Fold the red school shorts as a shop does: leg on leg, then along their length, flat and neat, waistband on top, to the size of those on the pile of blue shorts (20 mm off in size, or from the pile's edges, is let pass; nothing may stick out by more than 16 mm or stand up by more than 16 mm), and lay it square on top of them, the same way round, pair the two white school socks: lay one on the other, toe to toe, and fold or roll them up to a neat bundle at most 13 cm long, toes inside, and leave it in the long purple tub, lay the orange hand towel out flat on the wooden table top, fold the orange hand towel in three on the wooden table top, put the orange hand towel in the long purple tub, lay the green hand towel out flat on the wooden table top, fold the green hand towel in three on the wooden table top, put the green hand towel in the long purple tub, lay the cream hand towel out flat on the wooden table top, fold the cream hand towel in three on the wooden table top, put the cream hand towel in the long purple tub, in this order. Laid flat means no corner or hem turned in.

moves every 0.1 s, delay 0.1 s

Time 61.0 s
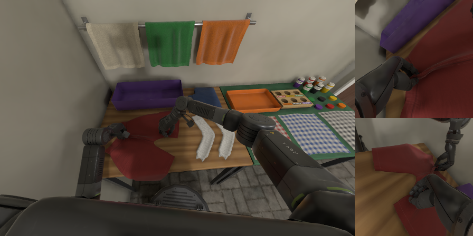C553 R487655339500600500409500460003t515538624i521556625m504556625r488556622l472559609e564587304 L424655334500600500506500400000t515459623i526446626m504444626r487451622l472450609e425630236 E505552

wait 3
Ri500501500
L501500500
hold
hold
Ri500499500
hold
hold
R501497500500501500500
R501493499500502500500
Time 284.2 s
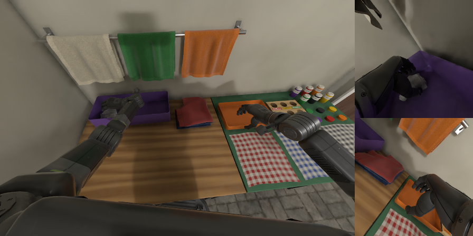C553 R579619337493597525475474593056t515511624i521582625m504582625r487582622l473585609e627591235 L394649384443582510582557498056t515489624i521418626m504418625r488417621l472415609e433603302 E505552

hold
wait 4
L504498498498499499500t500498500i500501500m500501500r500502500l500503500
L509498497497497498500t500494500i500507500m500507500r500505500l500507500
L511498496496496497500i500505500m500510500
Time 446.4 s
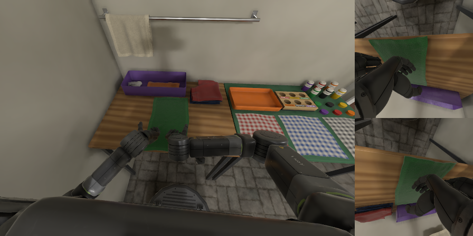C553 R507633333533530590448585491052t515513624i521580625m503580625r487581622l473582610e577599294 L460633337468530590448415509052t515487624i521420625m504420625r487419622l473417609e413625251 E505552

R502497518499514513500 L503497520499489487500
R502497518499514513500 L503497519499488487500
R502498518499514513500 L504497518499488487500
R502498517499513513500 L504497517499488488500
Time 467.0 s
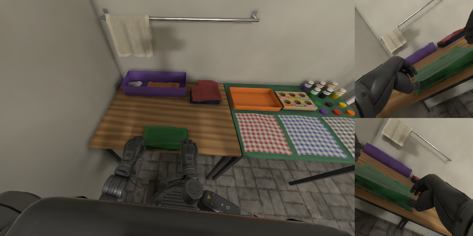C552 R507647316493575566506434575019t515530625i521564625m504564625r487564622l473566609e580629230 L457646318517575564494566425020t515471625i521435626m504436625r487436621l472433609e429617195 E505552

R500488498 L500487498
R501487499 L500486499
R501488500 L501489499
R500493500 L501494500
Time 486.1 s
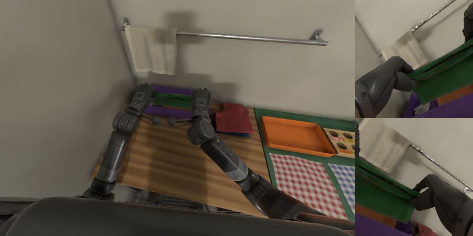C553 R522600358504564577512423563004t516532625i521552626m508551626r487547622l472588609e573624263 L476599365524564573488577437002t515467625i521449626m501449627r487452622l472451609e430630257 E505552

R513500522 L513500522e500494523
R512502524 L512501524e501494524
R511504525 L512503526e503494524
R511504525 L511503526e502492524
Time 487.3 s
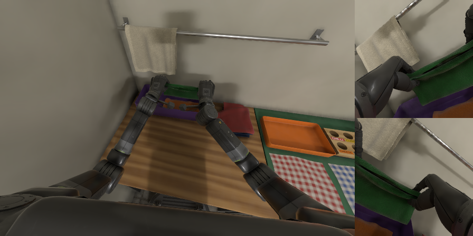C553 R532610384505560579511421560004t516532625i521552626m508551626r487547622l472588609e575619271 L486609392525561575488579440002t515466625i521449626m501449627r487452622l472451609e434624276 E505552

R503518512503500500500 L503519512504500500500
R503517512502500500500 L504518513503500500500
R503514513e496497506 L504515513
R503511513e497495508 L504512513
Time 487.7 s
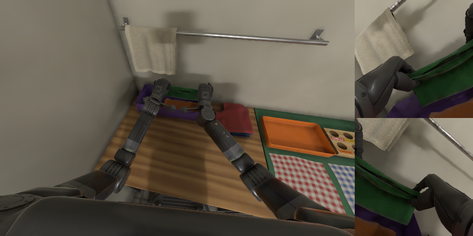C553 R533618390505558582511418557004t516532625i521552626m508551626r487547622l472588609e572620271 L488618399526557578489582444002t515466625i521449626m501449627r487452622l472451609e442624277 E505552

R503508513 L503509513
R503507512 L503507513
R504506511 L503507512
R503506510 L503506511
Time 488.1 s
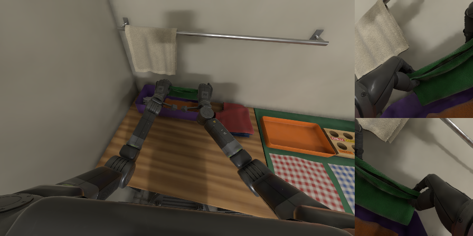C553 R534622395505558582511418557004t516532625i521552626m508551626r487547622l472588609e570619274 L489622404526557578489582444002t515466625i521449626m501449627r487452622l472451609e445622280 E505552

R502505510 L502505510
R502504508 L502504508
R502501505 L501501505
R501499501
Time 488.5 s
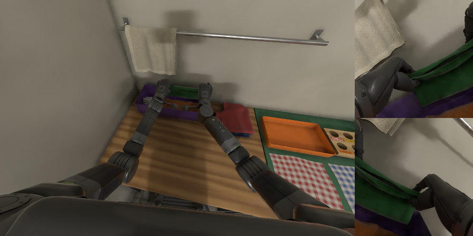C553 R535624399505557582511418557004t516532625i521552626m508551626r487547622l472588609e568617277 L490624408526557578489582443002t515466625i521449626m501449627r487452622l472451609e449620284 E505552

hold
hold
hold
hold
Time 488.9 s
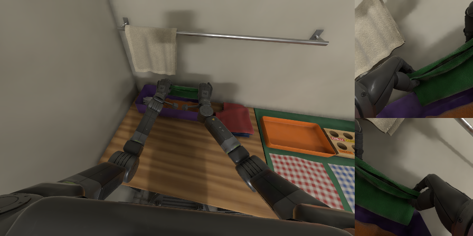C553 R535624400505557582511418557004t516532625i521552626m508551626r487547622l472588609e568617277 L490624408526557578489582444002t515466625i521449626m501449627r487452622l472451609e449620284 E505552

R500498498 L499498498
R500498497
L499498498
hold
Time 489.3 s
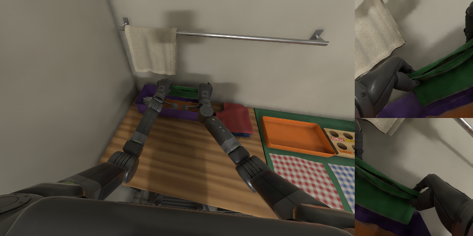C553 R535624399505558582511418557004t516532625i521552626m508551626r487547622l472588609e569617276 L490624408526557578489582444002t515466625i521449626m501449627r487452622l472451609e449620284 E505552

hold
hold
hold
hold
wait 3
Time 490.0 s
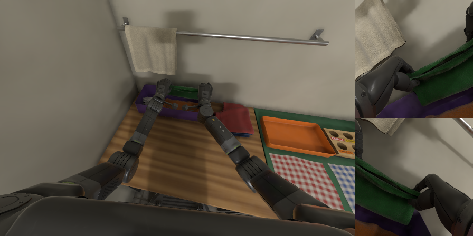C553 R535624399505557582511418557004t516532625i521552626m508551626r487547622l472588609e569617276 L490624408525557578489582444002t515466625i521449626m501449627r487452622l472451609e448620284 E505552

hold
hold
R499500498498500500500 L500500498498500500500
R499502497496500501500 L499502497496500501500
R499503496494500501500 L499503496494500501500
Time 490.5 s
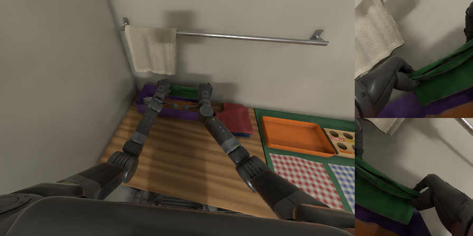C553 R535625399505560580511420559004t516532625i521552626m508551626r487547622l472588609e569617276 L489625407525560576488580441002t515466625i521449626m501449627r487452622l472451609e447620284 E505552

R500503496493500501500 L499503496493500501500
R500504496492500502500 L499504496492500501500
R499505496491500502500 L499505495491500502500
R498507495490500502500 L499507495490500502500
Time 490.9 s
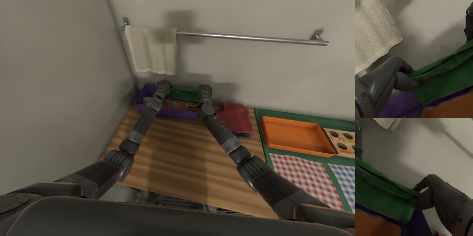C553 R535627397503568573513427567004t516532625i521552626m508551626r487547622l472588609e570617277 L489627406524568569487573433002t515467625i521449626m501449627r487452622l472451609e442619285 E505552

R498508494490500502500 L499508494490500502500
R499509494489500502500 L499509494489500502500
R499509495488500502500 L499509495488500502500
R499510495488500502500 L498510495488500503500
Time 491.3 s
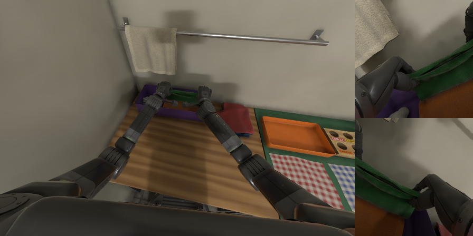C553 R534632395501579562515439578004t516532625i521551626m508550626r487547622l472588609e571615278 L489632403522579558485561422002t515467625i521449626m501449627r487452622l472451609e438617288 E505552

R499511495488500502500 L499511495487500503500
R499510494487500503500 L499510494487500502500
R499509494487500503500 L499509494487500502500
R499508494487500502500 L499509494487501503500e494490511
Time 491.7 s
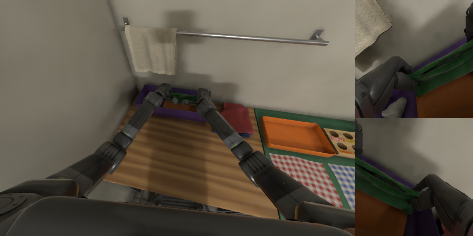C553 R533637392498588547517454587004t516532625i521551626m508550626r487547622l472588609e571614280 L488637401519588543484546413002t515467625i521449626m501450627r487452622l472451609e436614291 E505552

R499508493487500502500 L498507494487500503500e495490512
R498508493487499503500e502492509 L498507493488500502500e497491510
R499507493488500503500e501492509 L499507493488500502500
R500506494488500502500 L499507494489500502500
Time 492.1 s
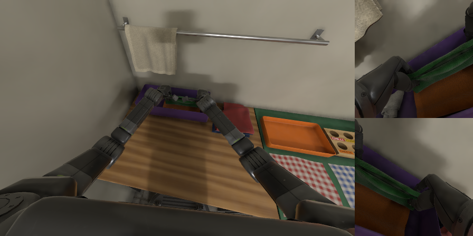C553 R533641389495595530518471594004t516532625i521551626m508550626r487547622l472588609e572611283 L487641398516595527482529406002t515467625i521449626m501450627r487452622l472451609e434610295 E505552

R499507494489500502500 L499507494489500502500
R499506495490500502500 L499506494490500502500
R499507494490500502500 L499505495490500502500
R499505495491500502500 L499506495491500502500
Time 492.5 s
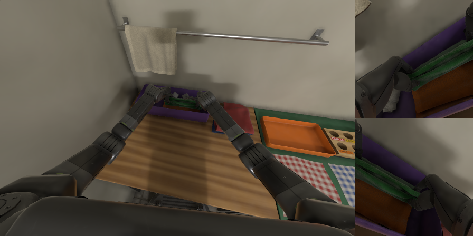C553 R532644387493598518519484597004t516532625i521551626m508550626r487547622l472588609e571609285 L487644395513598514482516403002t515467625i521450626m501450627r487452622l472451609e435609297 E505552

R499505495492500501500 L499505496492500501500
R499504496493500501500 L499504495493500501500
R499503496495500501500 L499503496495500501500
R500501497497500501500 L500501498497500501500
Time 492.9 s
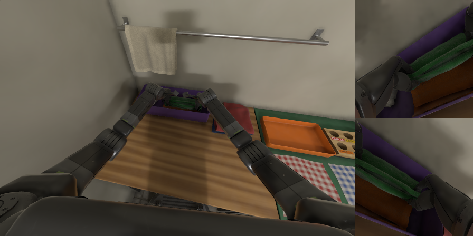C553 R532647385491599506519496598004t516532625i521551626m508550626r487547622l472588609e569607288 L486647393511599503482505402002t515467626i521450626m501450627r487452622l472451609e437606300 E505552

hold
L500499499
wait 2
R500498498499500500500 L499498497499500500500
R499498496498500500500 L499498495498500500500
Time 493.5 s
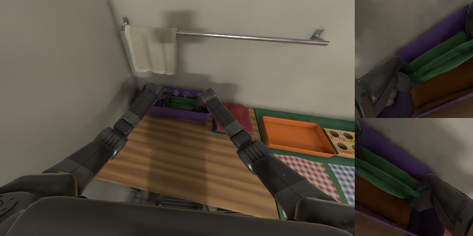C553 R532647384490599505519497598004t516532625i521551626m508550626r487547622l472588609e569607288 L486647393511599501482503402002t515467626i521450626m501450627r487452622l472451609e437606300 E505552

R499497494497500501500 L499498494497500501500
R499498494497500501500 L498498494
R500498494 L499497495498500501500
R499498495498500500500 L499498495497500500500
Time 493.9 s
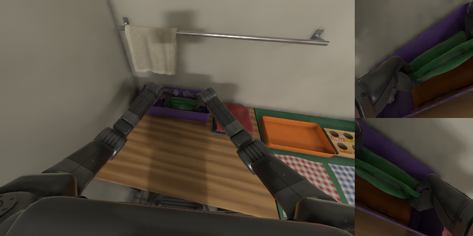C553 R531647382490599502519500598004t516532625i521551626m508550626r487547622l472588609e569607288 L486647391510599499481500402002t515467626i521450626m501450627r487452622l472451609e437606300 E505552

R500498496 L499497496
L499498498
hold
hold
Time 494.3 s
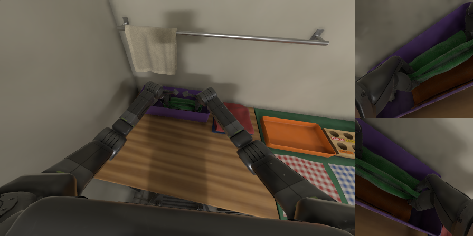C553 R531646381490599501519501598004t516532625i521551626m508550626r487547622l472588609e569607288 L485646390510599496481498402002t515467626i521450626m501450627r487452622l472451609e437606300 E505552

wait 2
Rt503535484i499482492m497491495r500502500l500499500 Lt504463483i498517492m503510494r500499500l500498500
Rt501520493i500496497m496501498r500506500l500492501 Lt502480492i499504497m502500497r500493500l499492501
Rt499501498i501510500m496513500r498519501l500487501 Lt501501498i500488501m501487499r500483500l499480501
Rt499493499i501515500m498517500r499521501l500488500 Lt500509499i500484500m502484499r500481500l500479500
Rt499490500i500517500m499515500r500512500 Lt500511500i500483500m502486499l501487499
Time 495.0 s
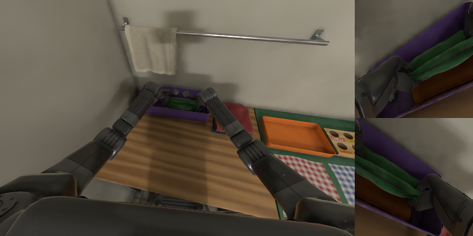C553 R531646381490599501519501598007t516534624i521556626m505556625r487554622l472581611e569607288 L485646390510599496482498402005t515465624i521445626m502445626r487445622l471443610e437606300 E505552

Rt499491501i500511499r501504499 Li500490499m502491500l501495499
Rt500497500i500503499m500502500r501502499l501497499 Lt500503500i500497499m501497500
Rm500499500
Rt500501500i500498500 Lt500499500
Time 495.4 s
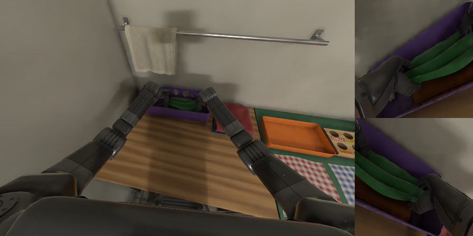C553 R531646381490599500519502598031t515524624i521570625m504569625r487568622l473572610e569607288 L485646390510599496482498402030t515476624i521431625m504431625r487432622l472429610e437606300 E505552

Rt500502500i500501500r500499500l500498500 Li500501500
R499498499t501507499i500498500m500499500r500496500l500496500 L500498498
R499498498t501512497i500496499m500497499l500496500
Rt501511497i500494499r500497500l500497500 L500498498
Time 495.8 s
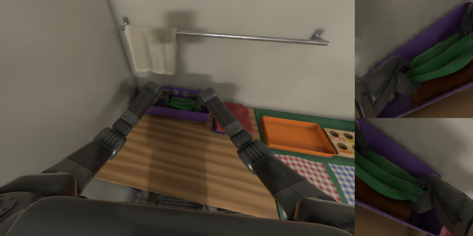C553 R531646381490599500519502598025t515528624i521569625m504568625r487566622l473568609e569607288 L485646390510599496481498402028t515475624i521432625m504431625r487432622l472429610e437606300 E505552

R500498498t500505499i500497499r500498500l500498500 L500498498
R500497498t500499501r500498500l500498500 L500497498
R500496498t499496502i500501501r500498500l500498500 L500496498
R500495498t499496501i500502501 L500495498
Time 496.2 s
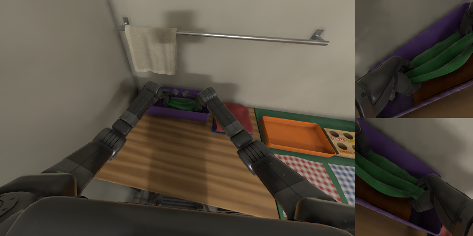C553 R531646381490599500519502598017t516534623i521565624m504566624r487563622l473565609e570608287 L485645389510599496481498402028t515475624i521432625m504431625r487432622l472429610e436606300 E505552

R500494497m500500501r500498500l500498500 L500494497
R500493497 L499493497
R500493497t500499500 L499492497
R500492497t500499501 L500492497
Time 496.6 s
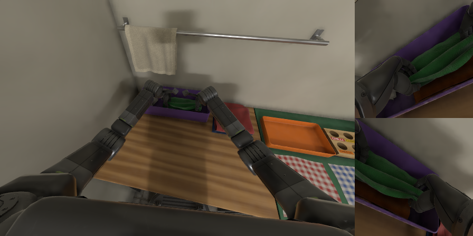C553 R531644380490599500519502598020t515531623i521566625m504566625r487561622l472563609e570608287 L485644389510599496482498402028t515475624i521432625m504431625r487432622l472429610e435606300 E505552

R500490497 L500491497501500500500
R499489496501500500500t500499501 L500489496502500500500
R499487496502500500500m500499500 L499487496502500500500
R499487496503500500500r500499500l500499500 L499486496502500500500
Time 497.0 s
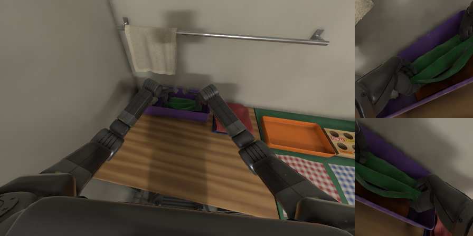C553 R530640379490599501519501598022t515530624i521567625m504566625r487561622l472563609e571607287 L485640388510599498482500402028t515475624i521432625m504431625r487432622l472429610e434606299 E505552

R499486496503500499500 L499485496503500499500
R499486495503500499500t500501500i500499500 L500485495504500499500
R500484495504500499500 L499485495504500499500
R500483494506500499500m500499500 L499484494506501499500
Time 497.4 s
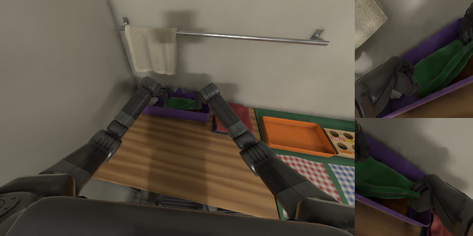C553 R530635378490599506519496598021t515530625i521566625m504565625r487560622l472562609e572608287 L485634387511599502482504402028t515475624i521432625m504431625r487432622l472429610e432607298 E505552

R499483494508500499500t500497500i500501500m500502500r500507500l500507500 L499483494507500499500
R498483493509500498500t500495500i500503500m500504500r500508500l500509500e508502495 L499482493509500499500
R499481493510500498500r500507500 L499481493510500498500
R500485494508500499500m500502500l500503500 L499485494508500498500
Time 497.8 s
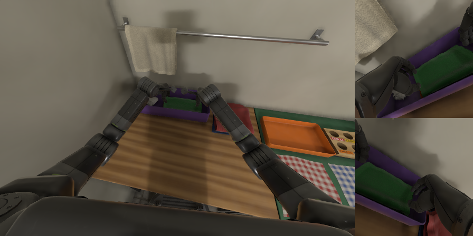C553 R530627376493598519519482597027t515526625i521568625m504568625r487568622l472570609e576609284 L484627385513598515481518403028t515475624i521432625m504431625r487432622l472429610e428610295 E505552

R499492497 L500492497504500499500
hold
R500499500
hold
